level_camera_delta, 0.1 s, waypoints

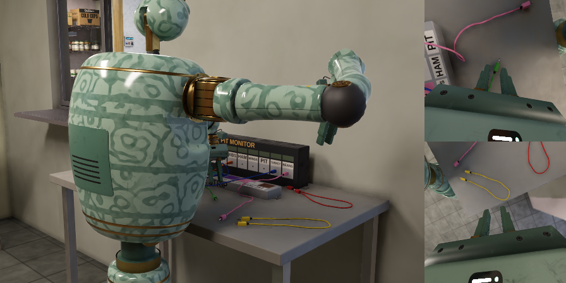R 310 226 1292, -17 96 24, 83 1 56, 23. L 12 421 1614, 15 88 -45, -94 -2 -35, 23. Base. Camera 1311, 0 18 98, 100 0 0

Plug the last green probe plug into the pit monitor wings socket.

R500500500500500500500 L495512496498509497500 B500499500
